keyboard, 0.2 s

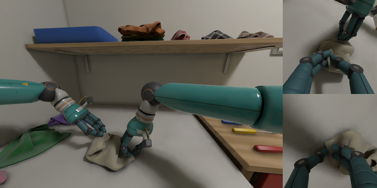R -36 304 271, -30 95 2, -91 -28 -29, 6, tips 0 -12 146, 12 11 146, -12 11 147. L -163 257 312, 71 71 -4, 13 -19 -97, 0, tips 0 8 145, 12 -5 147, -12 -7 147. Base. Head 3 17. Camera 1085, 0 30 96, 100 0 0

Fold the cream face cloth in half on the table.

L> a4 w1
